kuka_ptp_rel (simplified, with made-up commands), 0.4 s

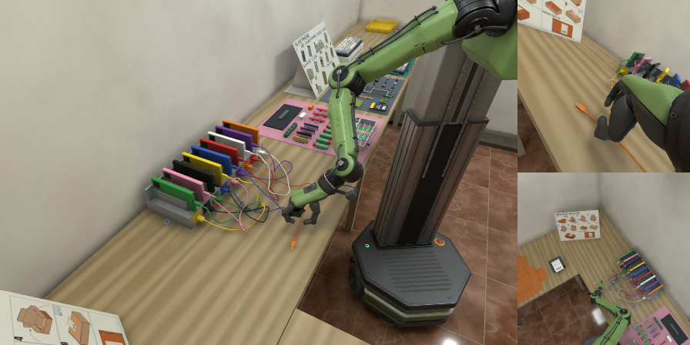R joints -26 52 86 -64 119, 286 -609 42, 17 -16 -97, -6 -99 15, 13, tips 17 27 106, 17 67 108, 6 43 74, -10 41 66. Torso joints 822. Base. Camera 955 -742 789, -78 2 -63, 5 100 -2

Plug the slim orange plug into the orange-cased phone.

PTP_REL {A1 4.27, A2 -3.15, A3 -4.10, A4 -1.18, A5 14.78}
GRIP(12.8)
